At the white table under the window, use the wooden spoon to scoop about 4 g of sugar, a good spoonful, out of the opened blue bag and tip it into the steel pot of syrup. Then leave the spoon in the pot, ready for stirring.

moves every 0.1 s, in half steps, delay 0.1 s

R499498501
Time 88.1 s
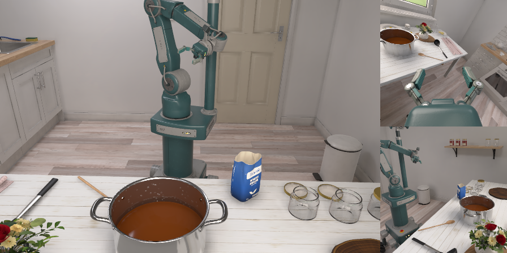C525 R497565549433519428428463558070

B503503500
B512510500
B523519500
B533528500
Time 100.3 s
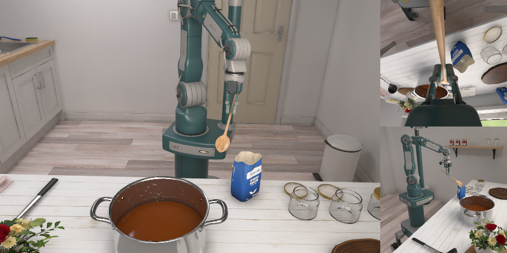C525 R543596491497600493594501467009

R596486487516522491500
R580490490518512490500
R561494496518504490500
R534496499513502494500
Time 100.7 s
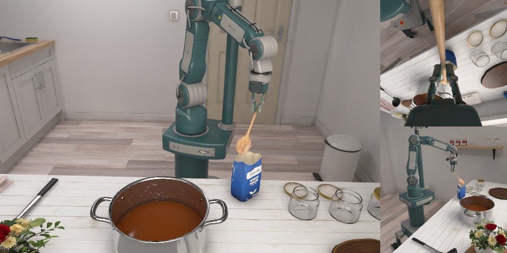C525 R561594489503600506590500457009

hold
hold
hold
hold
R499498501
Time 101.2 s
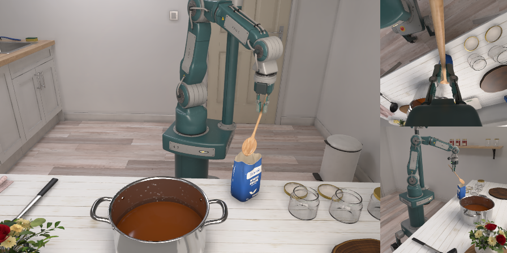C525 R563594489504600508590500457009

R496498501
hold
R496498501
hold
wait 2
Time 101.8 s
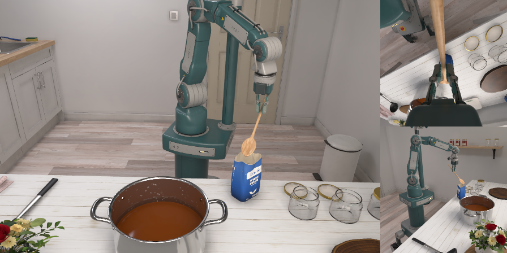C525 R562594489504600508590500457009

R496488498510498494500
R491480492522498489500
R485486484528498486500
R484498476532498485500
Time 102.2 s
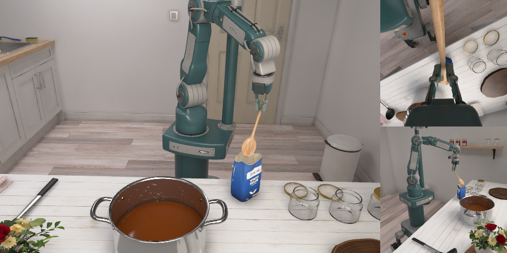C525 R560592487510597522591500458009

R483508472534500484500
R485516471532500485500
R486522469532500485500
R487528471532500488500
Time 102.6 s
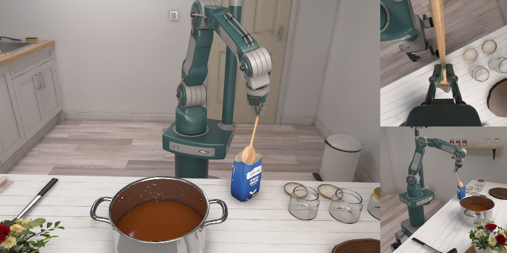C525 R558595480521587545591499458009

R486538472529500487500
R487546474526500487500
R489556478519500491500
R490562485510500496500
